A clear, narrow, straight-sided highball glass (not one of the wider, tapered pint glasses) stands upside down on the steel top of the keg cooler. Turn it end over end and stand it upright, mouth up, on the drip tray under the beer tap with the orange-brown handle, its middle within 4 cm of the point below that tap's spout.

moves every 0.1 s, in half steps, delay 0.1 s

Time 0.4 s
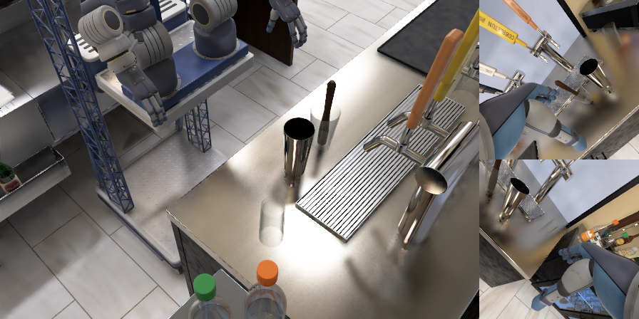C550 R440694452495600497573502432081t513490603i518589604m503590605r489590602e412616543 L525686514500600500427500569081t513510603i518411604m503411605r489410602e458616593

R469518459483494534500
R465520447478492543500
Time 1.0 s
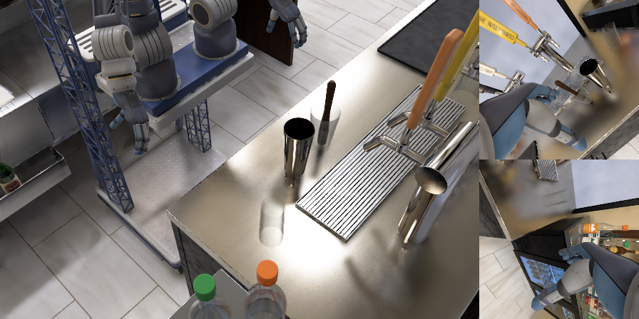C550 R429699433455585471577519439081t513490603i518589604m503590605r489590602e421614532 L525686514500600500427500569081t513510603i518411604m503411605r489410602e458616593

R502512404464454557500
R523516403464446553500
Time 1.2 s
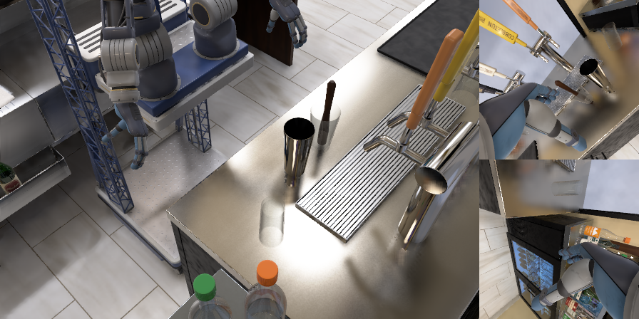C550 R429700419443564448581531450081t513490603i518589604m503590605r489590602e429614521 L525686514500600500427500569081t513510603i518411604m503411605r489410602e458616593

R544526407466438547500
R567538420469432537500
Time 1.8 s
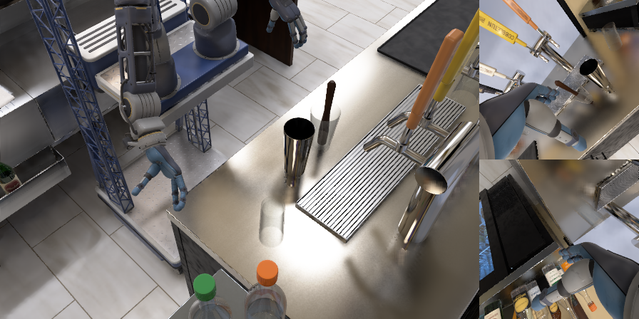C550 R456715398490526404586552505081t513490603i518589604m503590605r489590602e439623492 L525686514500600500427500569081t513510603i518411604m503411605r489410602e458616593

R602572526489426491500
R591566543494432484500e491550421
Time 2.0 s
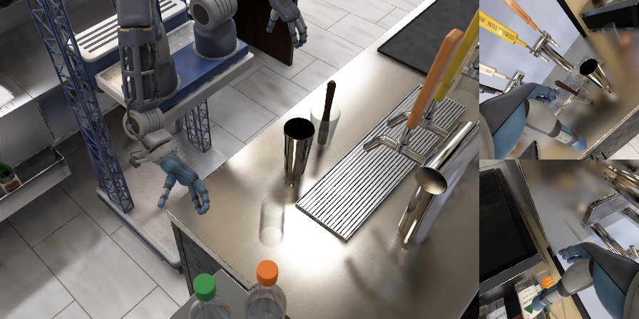C550 R466721399510523403583551521081t513490603i518589604m503590605r489590602e439626487 L526686514500600500427500569081t513510603i518411604m503411605r489410602e458616593

R576556555498438480500e486550429
R560544559499446478500e486548439
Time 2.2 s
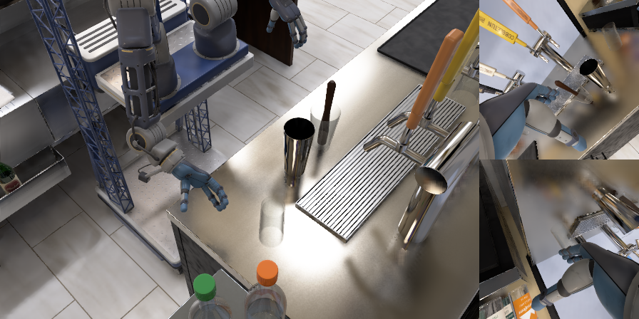C550 R476727405535520408579546540081t513490603i518589604m503590605r489590602e439631478 L526686514500600500427500569081t513510603i518411604m503411605r489410602e458616593

R548536559502454478500e488546448
R535526553504464479500e487540456
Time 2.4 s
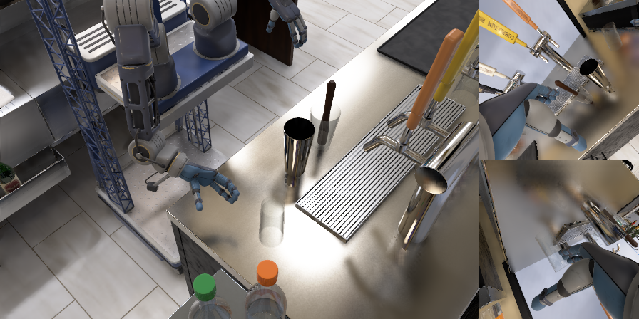C550 R484733413556516419572538558081t513490603i518589604m503590605r489590602e437639469 L525686514500600500427500569081t513510603i518411604m503411605r489410602e458616593

R524516544503472481500
R515510533502480485500
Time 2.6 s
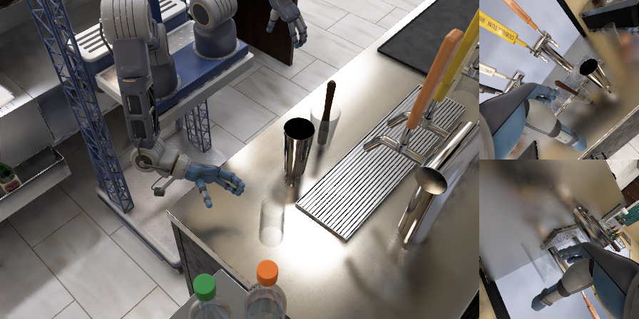C550 R487735418566513426568532566081t513490603i518589604m503590605r489590602e436642466 L525686514500600500427500569081t513510603i518411604m503411605r489410602e458616593

R508506521501486491500
R502502511
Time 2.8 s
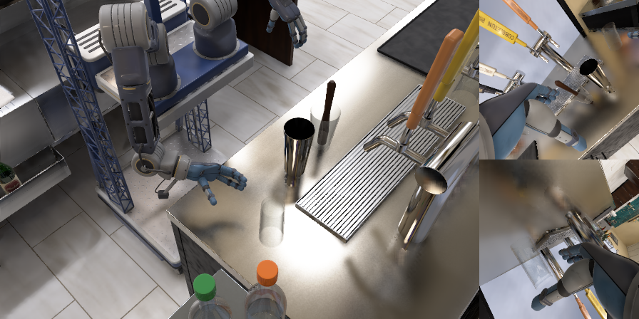C550 R488736420569511429566529569081t513490603i518589604m503590605r489590602e436643464 L525686514500600500427500569081t513510603i518411604m503411605r489410602e458616593

hold
R499498502
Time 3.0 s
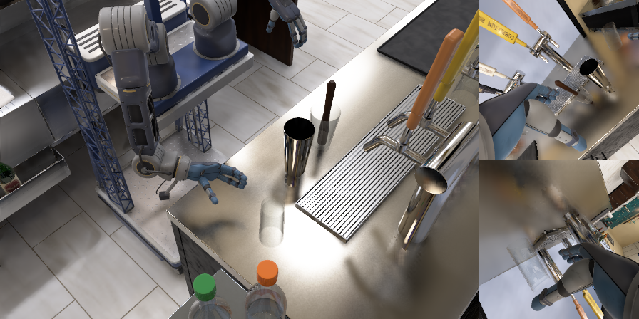C550 R488736421571511430565529570081t513490603i518589604m503590605r489590602e436644463 L525686514500600500427500569081t513510603i518411604m503411605r489410602e458616593

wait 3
R499496502
R498496503
R498496503
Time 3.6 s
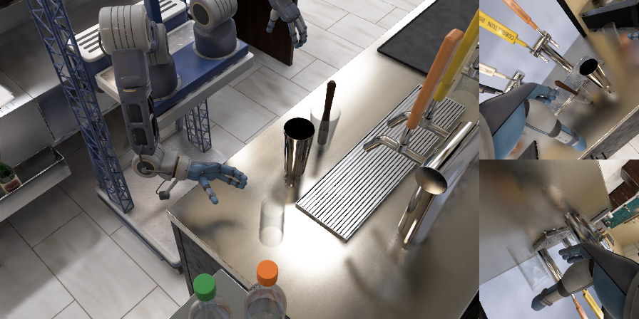C550 R488736421570511430565529570081t513490603i518589604m503590605r489590602e436644464 L525686514500600500427500569081t513510603i518411604m503411605r489410602e458616593

hold
hold
R502500501501500498500
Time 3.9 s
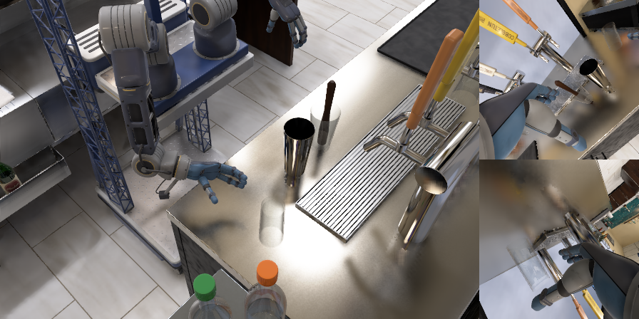C550 R488735421570511430565529570081t513490603i518589604m503590605r489590602e435644464 L525686514500600500427500569081t513510603i518411604m503411605r489410602e458616593

R520508498499500494500
R538518493498500489500
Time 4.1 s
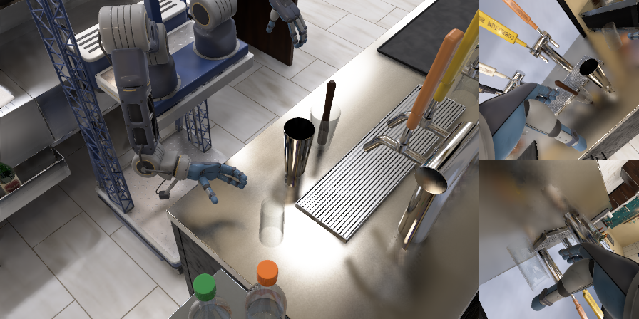C550 R488736421571511430565529570081t513490603i518589604m503590605r489590602e436644464 L525686514500600500427500569081t513510603i518411604m503411605r489410602e458616593

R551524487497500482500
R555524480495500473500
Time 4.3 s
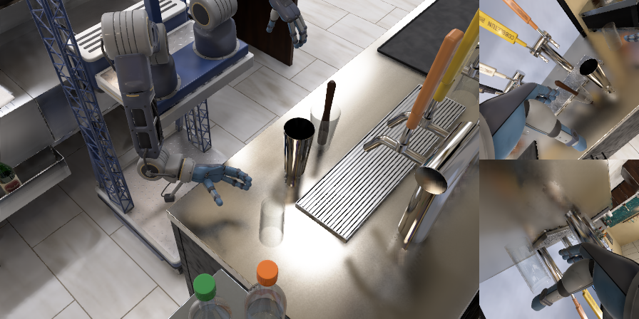C550 R492737420571508430566527570081t513490603i518589604m503590605r489590602e437648461 L526686514500600500427500569081t513510603i518411604m503411605r489410602e458616593

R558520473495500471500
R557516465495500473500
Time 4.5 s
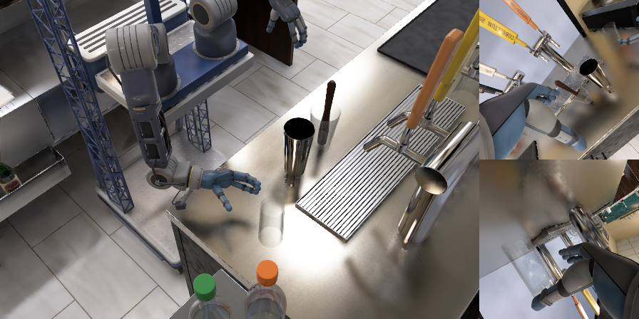C550 R499740418571500430568521570081t513490603i518589604m503590605r489590602e439655456 L526686514500600500427500569081t513510603i518411604m503411605r489410602e458616593

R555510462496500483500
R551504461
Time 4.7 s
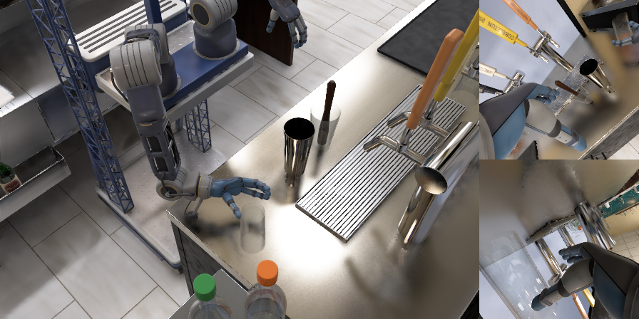C550 R506742413571490430571514569081t512489603i518589604m503590605r489590602e441665451 L525686514500600500427500569081t513510603i518411604m503411605r489410602e458616593

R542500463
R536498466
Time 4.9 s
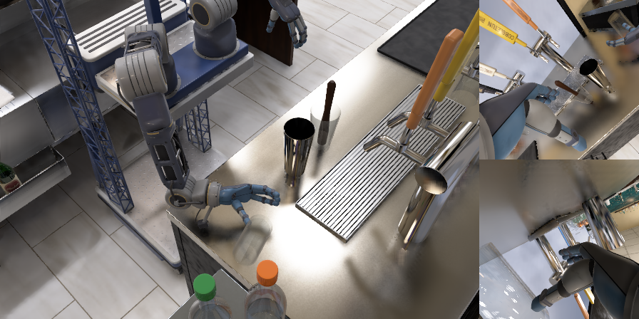C550 R511743409571489430571514569081t512489603i518589604m503590605r489590602e443666450 L525686514500600500427500569081t513510603i518411604m503411605r489410602e458616593

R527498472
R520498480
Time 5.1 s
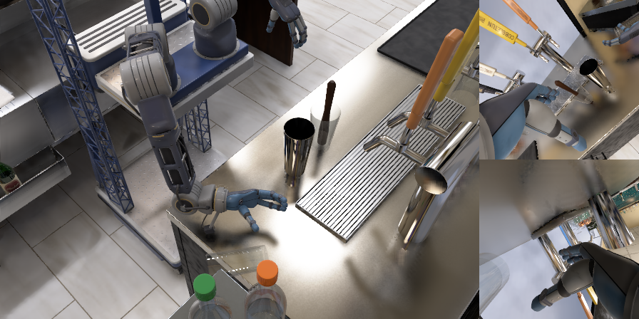C550 R515743405571489430571514569081t512489603i518589604m503590605r489590602e445668450 L525686514500600500427500569081t513510603i518411604m503411605r489410602e458616593

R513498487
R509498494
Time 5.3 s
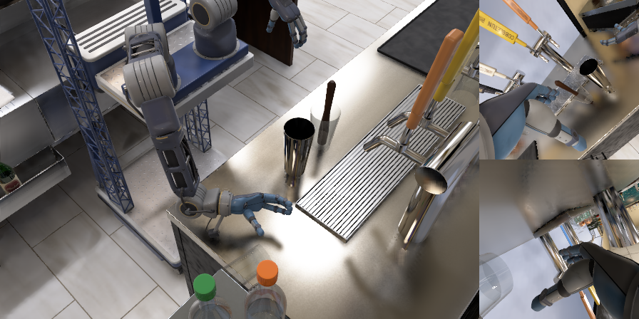C550 R517743403571489430571514569081t512489603i518589604m503590605r489590602e446669450 L525686514500600500427500569081t513510603i518411604m503411605r489410602e458616593

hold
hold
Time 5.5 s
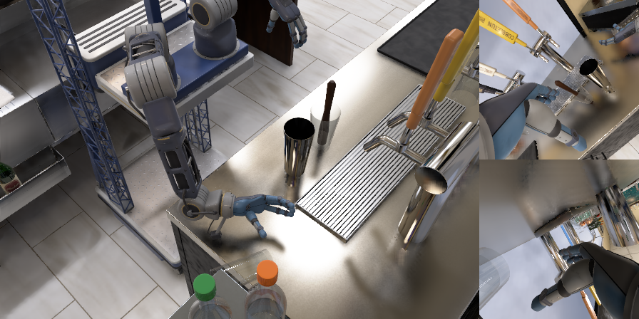C550 R518743402571489430571514569081t512489603i518589604m503590605r489590602e447669450 L525686514500600500427500569081t513510603i518411604m503411605r489410602e458616593

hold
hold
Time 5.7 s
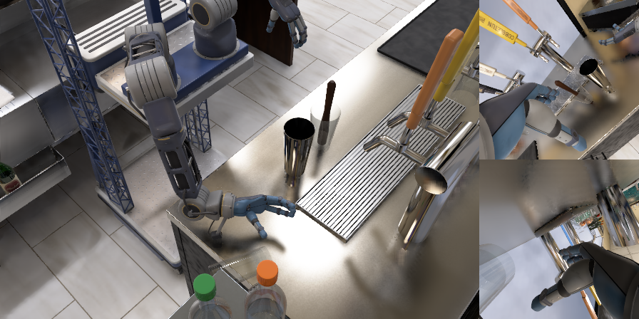C550 R518743402571489430571514569081t512489603i518589604m503590605r489590602e447670450 L525686514500600500427500569081t513510603i518411604m503411605r489410602e458616593

R498490503508506498500
R498480503517512496500
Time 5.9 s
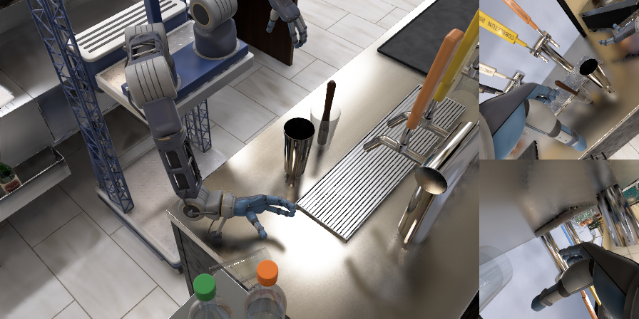C550 R518743402571489430571514569081t512489603i518589604m503590605r489590602e447670450 L525686514500600500427500569081t513510603i518411604m503411605r489410602e458616593

R496474502525516494500
R494474501528520494500
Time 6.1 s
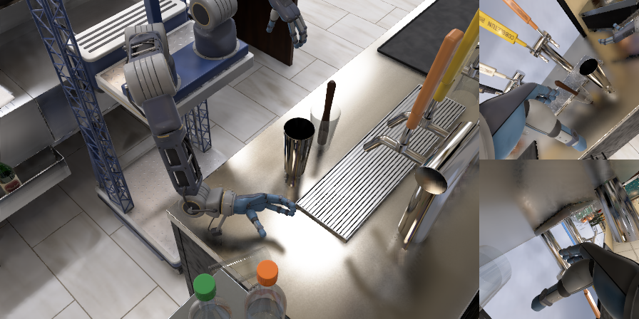C550 R518741402568493427574509567081t512489603i518589604m503590605r489590602e446667451 L525686514500600500427500569081t513510603i518411604m503411605r489410602e458616593

R494476501530522493500
R496478500530522493500
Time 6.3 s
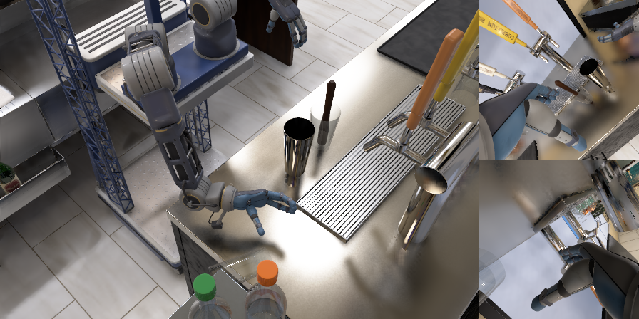C550 R518739402562499422578501562081t512489603i518589604m503590605r489590602e445664452 L525686514500600500427500569081t513510603i518411604m503411605r489410602e458616593

R492480497530520493500
R493482496530520493500
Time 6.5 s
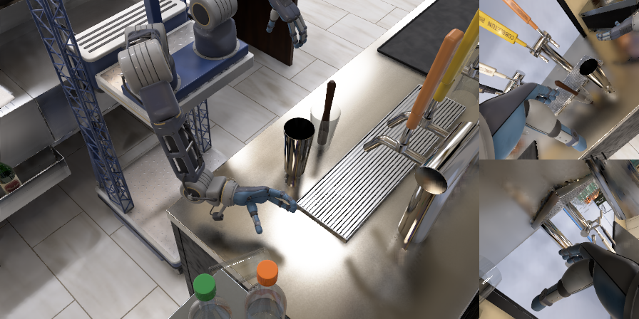C550 R517737401555507417583492555081t512489603i518589604m503590605r489590602e445661454 L525686514500600500427500569081t513510603i518411604m503411605r489410602e458616593

R494484494529522495500
R494486494529522495500
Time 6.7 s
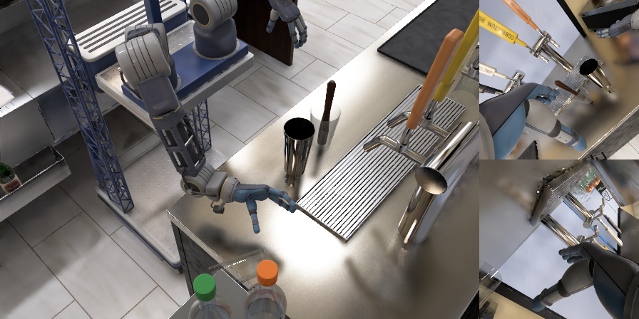C550 R516735400549516414587484547081t512489603i518589604m503590605r489590602e444658455 L525686514500600500427500569081t513510603i518411604m503411605r489410602e458616593

R493488493530522493500
R493488493530520493500
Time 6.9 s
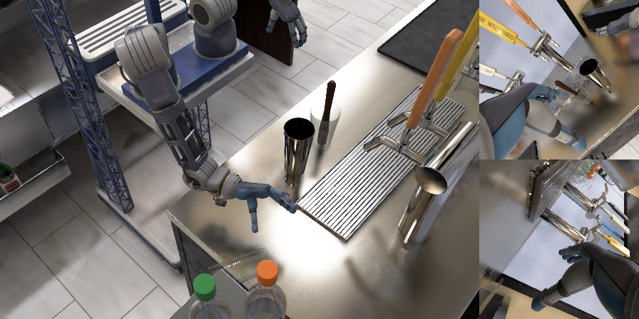C550 R515734399541527413591476535081t512489603i518589604m503590605r489590602e443654458 L525686514500600500427500569081t513510603i518411604m503411605r489410602e458616593

R493490493530520493500
R492490490530522493500
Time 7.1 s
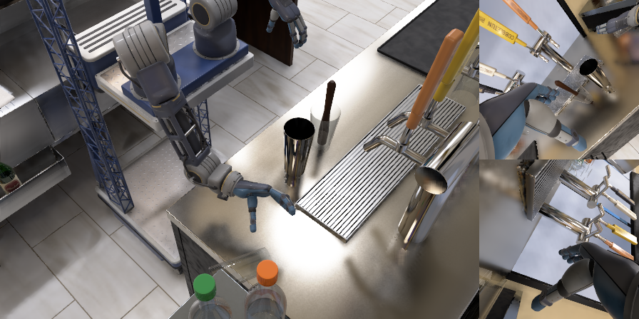C550 R515734399537534413592472528081t512489603i518589604m503590605r489590602e443652458 L525686514500600500427500569081t513510603i518411604m503411605r489410602e458616593

R492492490530522493500
R490492489530522493500
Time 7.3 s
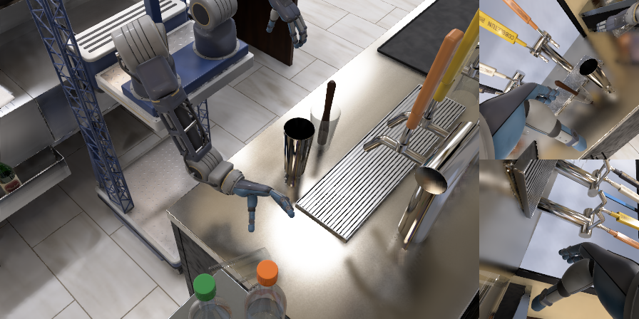C550 R514733397531543415593467517081t512489603i518589604m503590605r489590602e443650460 L525686514500600500427500569081t513510603i518411604m503411605r489410602e458616593

R490494489532522494500
R491494487529520495500
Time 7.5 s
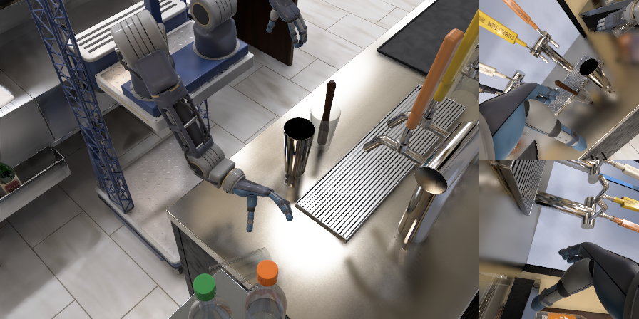C550 R512733396524554419593463502081t512489603i518589604m503590605r489590602e443647462 L525686514500600500427500569081t513510603i518411604m503411605r489410602e458616593

R491496487529520495500
R490498486530522493500
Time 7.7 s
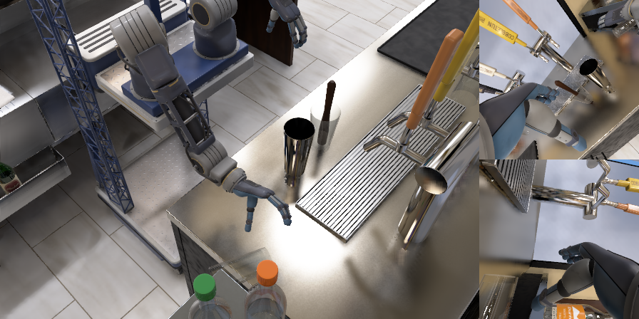C550 R512733395520560423592462494081t512489603i518589604m503590605r489590602e442647463 L525686514500600500427500569081t513510603i518411604m503411605r489410602e458616593

R491498487530522493500
R491498487530520493500
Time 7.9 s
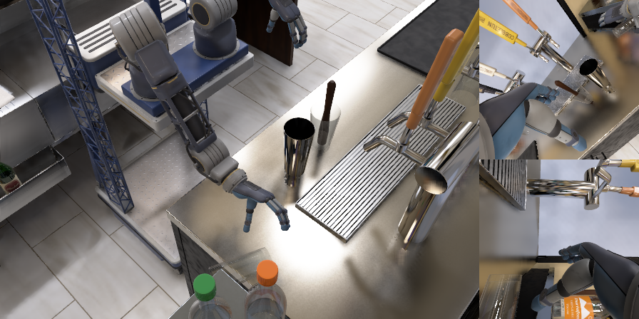C550 R511733393515569429590461482081t512489603i518589604m503590605r489590602e442646464 L525686514500600500427500569081t513510603i518411604m503411605r489410602e458616593

R490498486530520493500
R488500485529522495500
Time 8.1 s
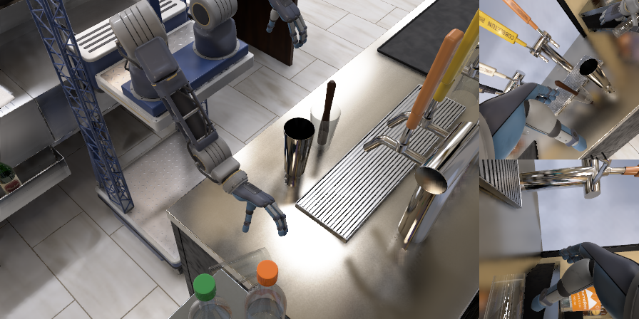C550 R510734392512576436588462471081t512489603i518589604m503590605r489590602e442645464 L525686514500600500427500569081t513510603i518411604m503411605r489410602e458616593

R491500485529522495500
R489502484530522493500
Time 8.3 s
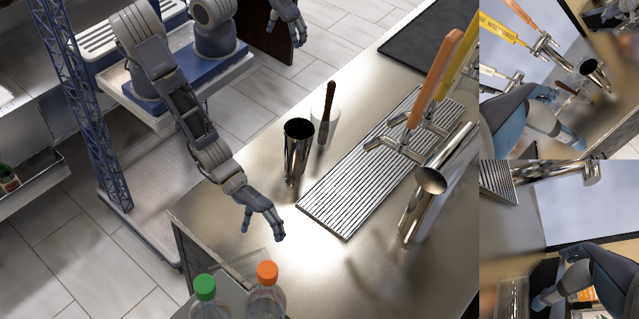C550 R508734390508584446583465457081t512489603i518589604m503590605r489590602e443644465 L525686514500600500427500569081t513510603i518411604m503411605r489410602e458616593

R489504484530520493500
R488504485530520493500
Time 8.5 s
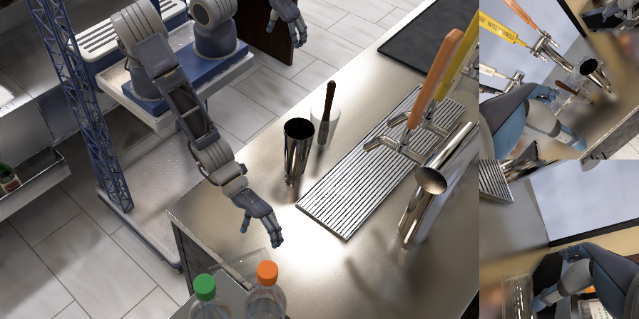C550 R507735389506588453580467449081t512489603i518589604m503590605r489590602e443644465 L525686514500600500427500569081t513510603i518411604m503411605r489410602e458616593

R488504485530522493500
R488506485531522496500
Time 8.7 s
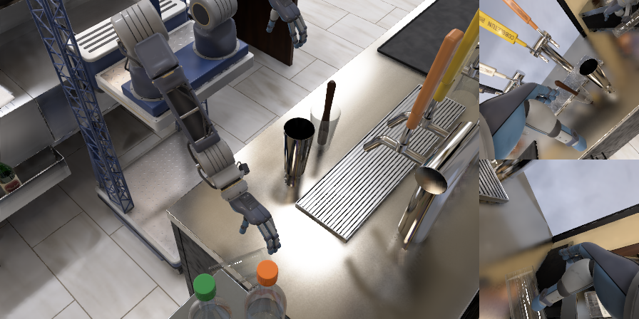C550 R506736387505594466573473438081t512489603i518589604m503590605r489590602e444645465 L525686514500600500427500569081t513510603i518411604m503411605r489410602e458616593

R489508484531520496500
R487508483530520493500
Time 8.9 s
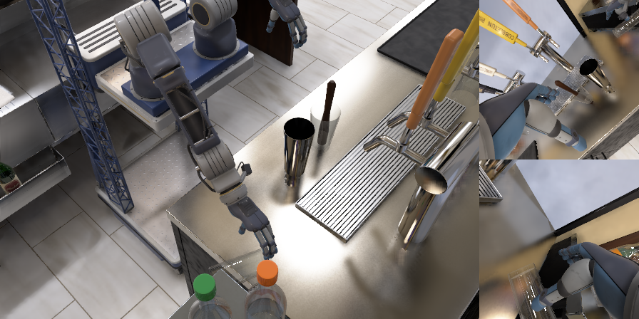C550 R505737385504597477568480429081t512489603i518589604m503590605r489590602e446646464 L525686514500600500427500569081t513510603i518411604m503411605r489410602e458616593

R486510484529522492500
R487510487528520494500
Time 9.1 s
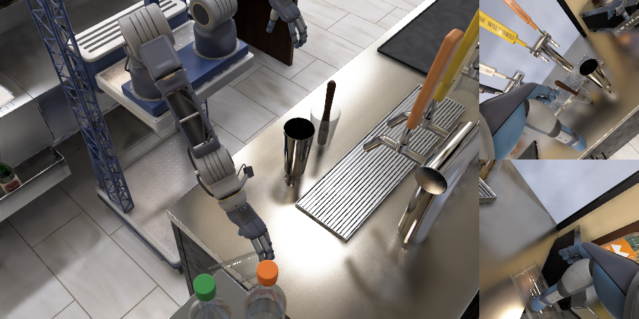C550 R504738384505599485563485424081t512489603i518589604m503590605r489590602e447647463 L525686514500600500427500569081t513510603i518411604m503411605r489410602e458616593

R490510489524516496500
R489506491518514497500
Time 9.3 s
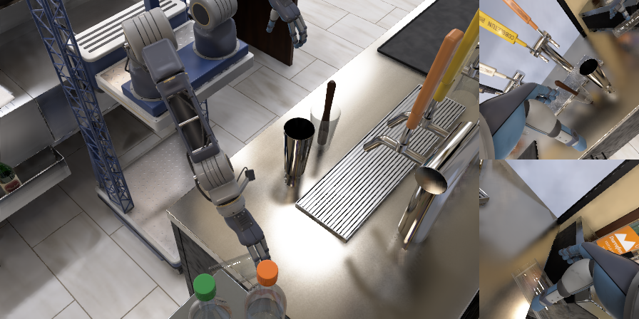C550 R503740383507600497556494417081t512489603i518589604m503590605r489590602e449650462 L525686514500600500427500569081t513510603i518411604m503411605r489410602e458616593

R495502497511508498500
hold
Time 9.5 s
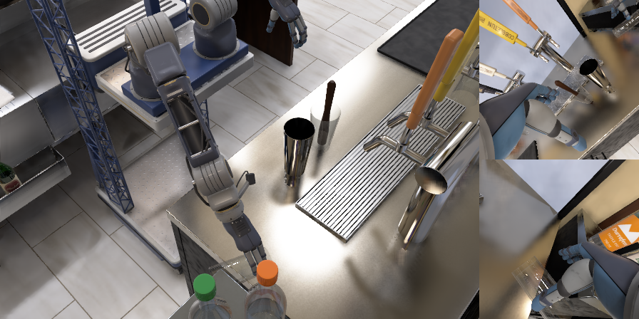C550 R502740382508600502552498415081t512489603i518589604m503590605r489590602e450650462 L525686514500600500427500569081t513510603i518411604m503411605r489410602e458616593

hold
hold
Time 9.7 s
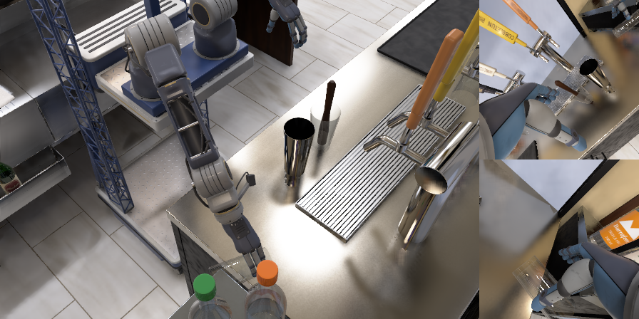C550 R502741382508600504551499414081t512489603i518589604m503590605r489590602e450651461 L525686514500600500427500569081t513510603i518411604m503411605r489410602e458616593

R493514500
R487530499
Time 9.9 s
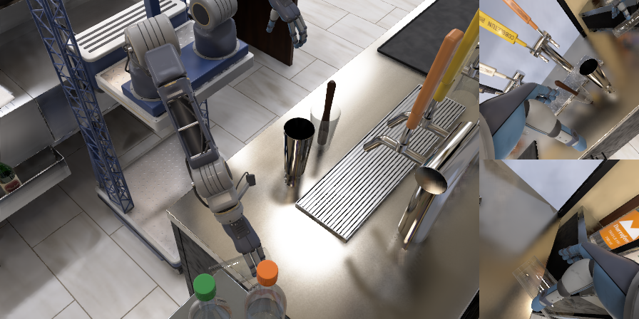C550 R502741382508600504552499414081t512489603i518589604m503590605r489590602e450651461 L525686514500600500427500569081t513510603i518411604m503411605r489410602e458616593

R483542497499502502500
R483544497
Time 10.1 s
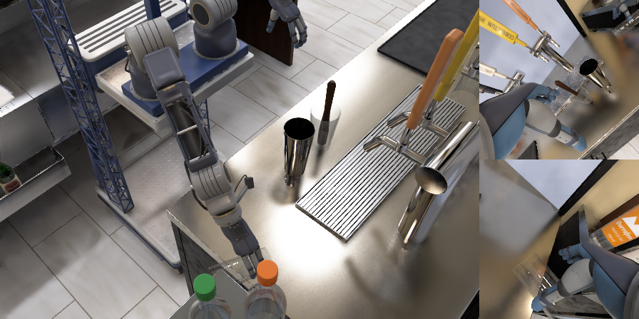C550 R501744381508600504552499414081t512489603i518589604m503590605r489590602e449652460 L525686514500600500427500569081t513510603i518411604m503411605r489410602e458616593

R485544498
R485540498
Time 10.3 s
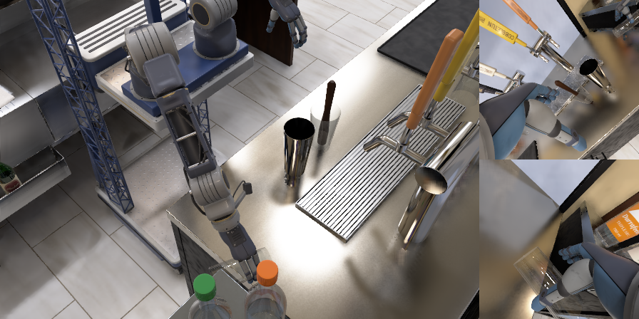C550 R499750381507600503551499414081t512489603i518589604m503590605r489590602e448656457 L525686514500600500427500569081t513510603i518411604m503411605r489410602e458616593

R491536499
R493534500
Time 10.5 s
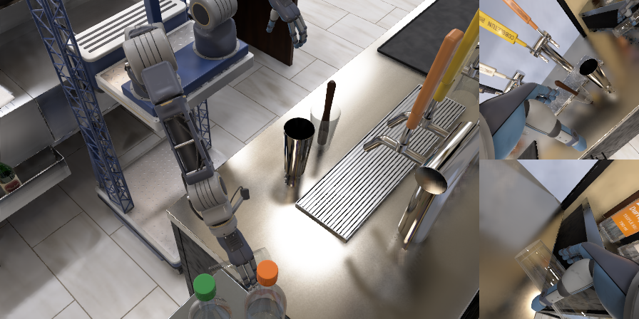C550 R498753380507600503551499414081t512489603i518589604m503590605r489590602e448657456 L525686514500600500427500569081t513510603i518411604m503411605r489410602e458616593

R496528500
R497522501
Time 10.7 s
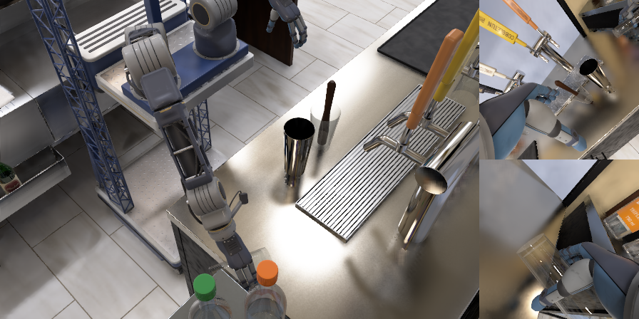C550 R497758380507600503551499414081t512489603i518589604m503590605r489590602e447661454 L525686514500600500427500569081t513510603i518411604m503411605r489410602e458616593

R499512502
R499506502
